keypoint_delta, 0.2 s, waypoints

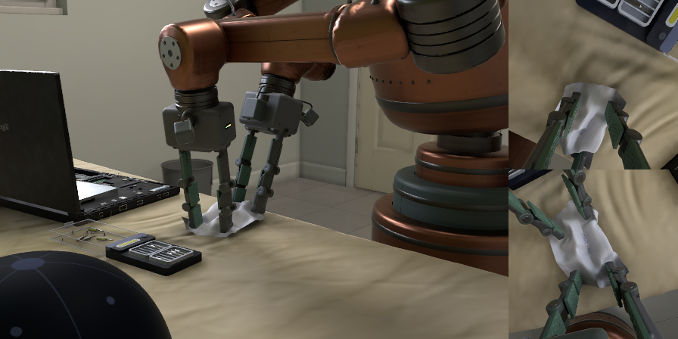R -9 262 964, -25 94 -24, -69 0 73, 42. L -71 270 883, 7 99 15, -91 0 41, 42. Camera 815, 0 22 98, 100 0 0

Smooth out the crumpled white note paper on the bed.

R501509501504501497497501505 L500502498494499503503500499
